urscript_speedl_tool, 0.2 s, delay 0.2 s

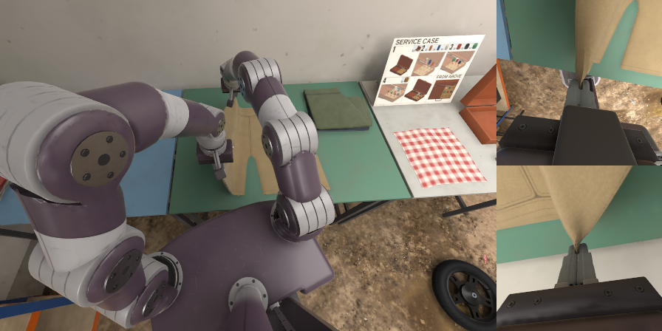R -65 645 711, -3 88 48, -100 1 -7, 5. L -91 558 281, -1 100 -1, 100 1 8, 4. Base. Camera 774, 0 89 46, 100 0 0

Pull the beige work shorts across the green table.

speedl(in_tool([0.002, 0.009, -0.002, 0.01, 0.00, 0.00]), a=5) # right
rq_move(252) # right
speedl(in_tool([-0.002, -0.010, 0.000, -0.02, 0.00, 0.00]), a=5) # left
rq_move(252) # left
set_base([-0.048, -0.143, 0.00])
